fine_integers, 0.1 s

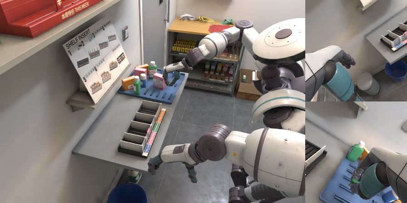R 664 -264 127, 12 1 -99, 99 0 12, 3, tips 22 46 153, 31 69 154, 6 70 154. L 438 505 262, 0 0 -100, -100 0 0, 119, tips 22 14 152, 30 -130 154, 6 -130 154. Base. Camera 342 1014 972, 26 -75 -61, -95 -33 0
66366,-26383,12693,21653,21646,1444,345,2170,4564,15268,3090,6876,15433,623,7022,15405,43838,50528,26213,22214,-22201,-41,11900,2152,1370,15189,2990,-12968,15357,580,-13018,15447,0,0,0

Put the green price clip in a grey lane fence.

66479,-20368,13092,21634,21791,1482,0,2424,6743,14480,2964,5440,14840,648,6357,15111,43847,50567,26211,22211,-22200,0,11900,2152,1370,15189,2990,-12968,15357,579,-13018,15447,0,-2,1
